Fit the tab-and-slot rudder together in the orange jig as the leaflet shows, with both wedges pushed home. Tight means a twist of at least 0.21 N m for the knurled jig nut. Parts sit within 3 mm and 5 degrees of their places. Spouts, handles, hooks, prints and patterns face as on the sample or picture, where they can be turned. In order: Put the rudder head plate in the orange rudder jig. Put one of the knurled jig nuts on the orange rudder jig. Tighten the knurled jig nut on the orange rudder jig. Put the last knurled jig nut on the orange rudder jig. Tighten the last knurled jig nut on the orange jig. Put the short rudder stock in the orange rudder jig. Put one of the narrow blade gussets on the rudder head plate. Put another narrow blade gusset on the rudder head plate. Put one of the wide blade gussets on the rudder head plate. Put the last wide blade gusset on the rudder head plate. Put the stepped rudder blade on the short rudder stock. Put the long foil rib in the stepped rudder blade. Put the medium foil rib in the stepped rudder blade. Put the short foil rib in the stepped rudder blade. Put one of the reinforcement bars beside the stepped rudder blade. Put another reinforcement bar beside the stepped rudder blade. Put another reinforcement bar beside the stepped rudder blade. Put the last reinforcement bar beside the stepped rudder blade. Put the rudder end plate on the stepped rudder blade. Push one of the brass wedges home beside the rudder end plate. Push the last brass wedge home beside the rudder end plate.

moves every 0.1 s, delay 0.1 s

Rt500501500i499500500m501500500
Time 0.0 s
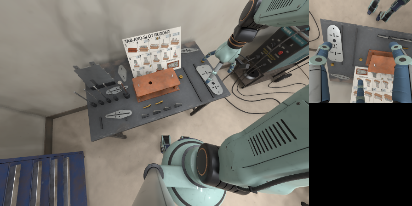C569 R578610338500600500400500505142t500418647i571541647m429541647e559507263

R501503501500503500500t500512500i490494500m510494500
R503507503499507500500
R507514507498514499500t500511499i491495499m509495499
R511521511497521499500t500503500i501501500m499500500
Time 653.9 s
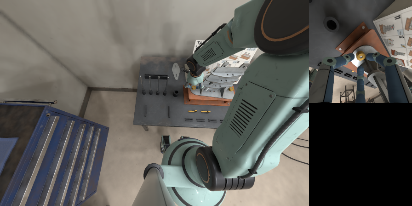C569 R567650339528596509591471530034t500475646i522512646m478513646e552518285

hold
hold
R501505501500497500500
R502509501500494500500
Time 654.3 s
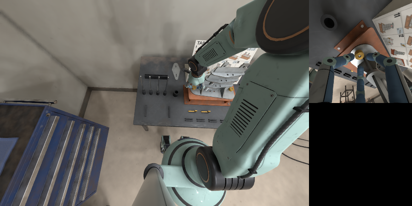C569 R568651340528596509591471530034t500475646i522512646m478513646e553518285

R503512501500493500500
R503512500501494500500
R501511500501496500500
R500509500500497500500
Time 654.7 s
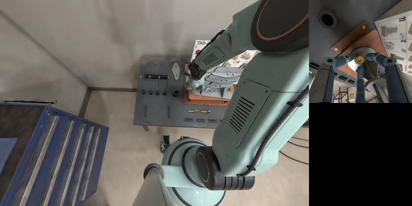C569 R569656340527596512588470538034t500475646i522512646m478513646e553520288

R500505500
hold
hold
Rt500504500i496498500m503498500
hold
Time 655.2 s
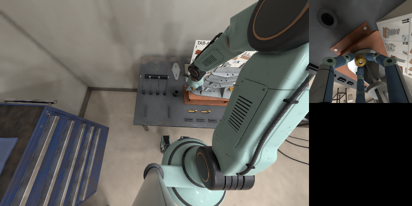C569 R569658340527596513587471540034t500475646i522512646m478513646e553521289

Rt500505500i496498500m503498500
Rt500506500i496498500m503498500
Ri496498500m504498500
Rt500507499i496497500
Rt500503499i495497500m505498500
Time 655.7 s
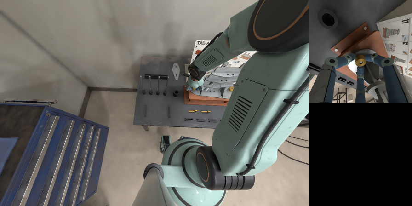C569 R569657340526596513587471540028t500477648i518510647m481511647e554521289

Ri495497500m505497500
Rt500503499i497499499m501499499
Rt500510496i489494493m510494494
Rt500518492i481489487m519489488
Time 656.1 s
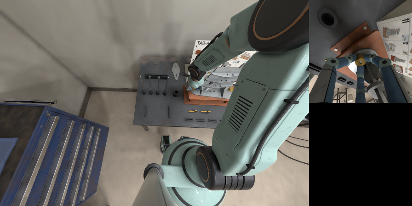C569 R569657340527596512587471540022t500480647i515509648m483509647e553521289

Rt500520490i476486483m523487485
Ri477486484
Rt500514494i483490490m517491491
hold
Rt500514494
Rt500516492i480488487m520489488
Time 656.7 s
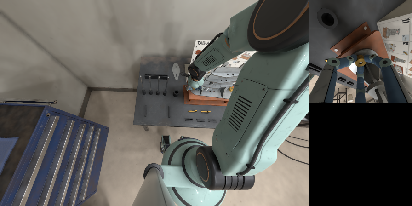C569 R569658340526596512587471540020t500482646i515509647m484509647e554521289

R500500501500501500500t500519490i476485484m524487485
R500500501500507500500t500520490i475485483m525486484
R500500501500514500500t500517491i478486485m523487486
R500501501500517499500t500519490i476486484m524486485
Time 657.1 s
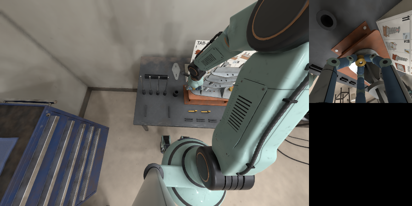C569 R569658340527596510590471533021t500482646i516509647m484511647e553522290

R500500502500518499500t500520490i473486483m524484484
R500500502500518500500i472488483m523482484
R500500502501518500500t500519490m522481484
R501500502501519499500
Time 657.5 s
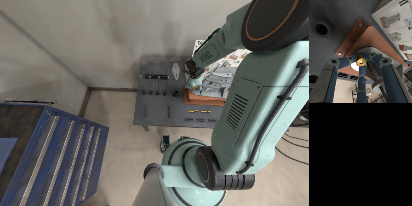C569 R569658340529596503595471509022t500482646i518506647m486514647e553523292

R501500501500519499500i470491483m521478484
R500500500499518500500i471494484m521477483
R500500500500516500500i471496484m520475483
R500500499500511499500t500518491i471498485m519473483
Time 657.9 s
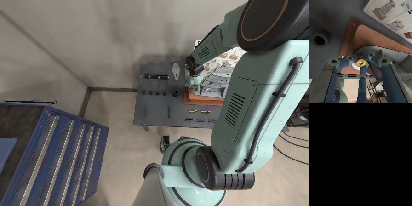C569 R569658340528596496594471484021t500483646i516503646m486517647e553525294

Ri471499485m518471482
Ri470500485m517470482
Ri470501485m517469481
Rt500514494i476498489m516476486
Rt500505498i492499497m506493497
Rt500499500i501500500m500501500
Rt500497500i502502500m497502500
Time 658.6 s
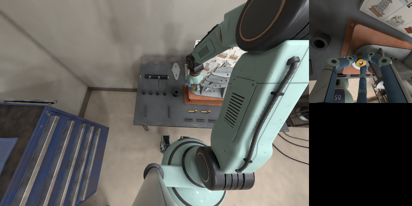C569 R569658340528596494593471478022t500482646i517502646m486518647e553526294

Rt500495500i503503500m495502500
Rt500483500i513512500m484504499
Ri515514499m486501499
Rt500489500i510513500m489498499
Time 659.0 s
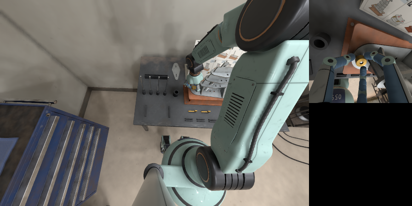C569 R569658340529596494593470478040t500472646i525509646m478521647e553526294

Rt500497500i503506500
Ri498502501
Rm500499500
hold
Rm500499500
hold
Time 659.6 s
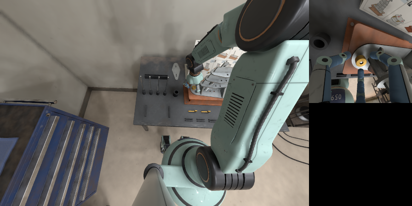C569 R569658340529596494593470477053t500465646i530517647m470518646e553526294

hold
R500496500
R500492500499499501500
R499489500499497501500
R497487500500496500500
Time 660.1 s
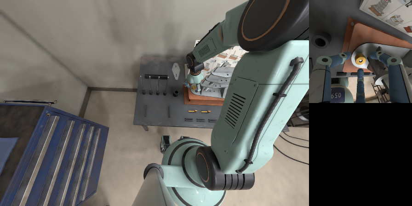C569 R569655340528596493593471479053t500465646i530517647m470517646e553525293

R496488500500496500500
R496492500500497500500
R498495501
hold
